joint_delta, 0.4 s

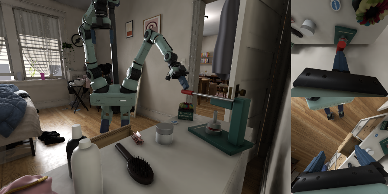R joints -54 22 -7 61 -16 107 42, 295 19 1226, 0 0 -100, 0 100 0, 94. L joints 22 6 -11 109 -1 5 -15, 409 491 982, 64 29 -72, -41 91 0, 0. Torso joints 312. Camera 1122 272 1070, -98 0 -20, 0 100 1

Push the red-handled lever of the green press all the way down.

R499499500497499502500500 L422470440466428573577500
